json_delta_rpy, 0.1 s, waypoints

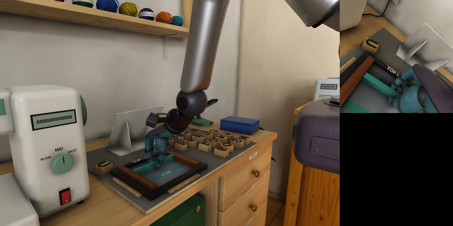R 507 133 789, 7 0 -100, 100 -5 7, 8, tips 15 34 124, 23 57 126, 7 57 125, -10 43 56, -22 42 50. Base. Camera 63 521 1062, 69 -70 -20, -72 -70 -1

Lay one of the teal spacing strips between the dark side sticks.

{"arm": {"position": {"x": -0.1, "y": 0.5, "z": 1.2}, "grip": 0.00, "thumb": {"thumb_x": 0.0, "thumb_y": 1.2, "thumb_z": -0.6}, "index": {"index_x": 0.0, "index_y": -0.7, "index_z": -0.8}, "middle": {"middle_x": -0.2, "middle_y": -0.1, "middle_z": -0.5}, "ring": {"ring_x": -0.2, "ring_y": 0.3, "ring_z": 0.0}, "little": {"little_x": 0.8, "little_y": -0.9, "little_z": 0.7}}, "base": {"forward": 0.0, "left": -0.3, "turn_left": 0.0}}
